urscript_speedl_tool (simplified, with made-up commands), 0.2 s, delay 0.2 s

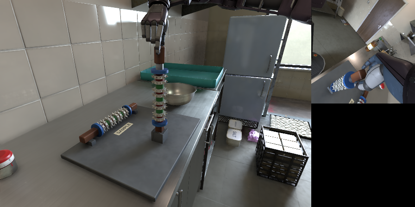R 11 54 506, 0 100 0, -23 0 -97, 24, tips 12 14 104, 13 64 105, 5 37 62, -8 33 56, -18 33 50. Base. Camera 372, 0 40 92, 100 1 0

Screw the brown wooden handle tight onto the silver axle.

speedl(in_tool([-0.005, 0.000, 0.002, 0.02, -0.03, 0.55]), a=5)
rq_move(203)
set_thumb([0.000, 0.005, 0.000])
set_index([0.000, -0.010, 0.000])
set_middle([0.000, 0.000, 0.000])
set_ring([0.000, 0.000, 0.000])
set_little([0.000, 0.000, 0.000])
set_base([0.000, 0.000, 0.00])
